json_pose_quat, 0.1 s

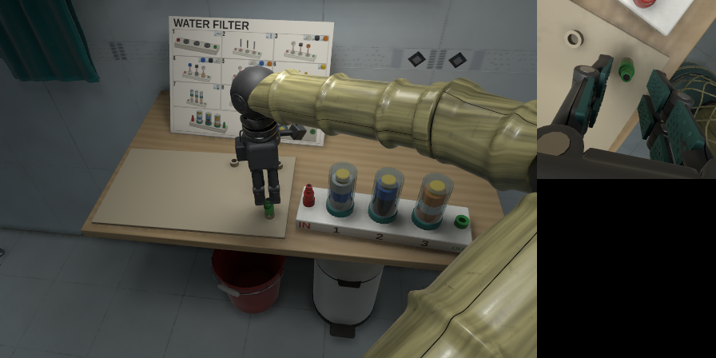R 685 -73 99, 0 -1 -100, -91 -42 0, 40. Base. Camera 159 -322 722, 63 29 -72, 36 -93 -6
{"arm": {"position": [0.685, -0.073, 0.099], "rotation": [0.003, 0.841, -0.540, 0.004], "gripper": 0.040}, "base": [0.000, 0.000, 0.000]}

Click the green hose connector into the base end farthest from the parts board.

{"arm": {"position": [0.686, -0.073, 0.090], "rotation": [0.002, 0.842, -0.540, 0.003]}, "base": [0.000, 0.000, 0.001]}
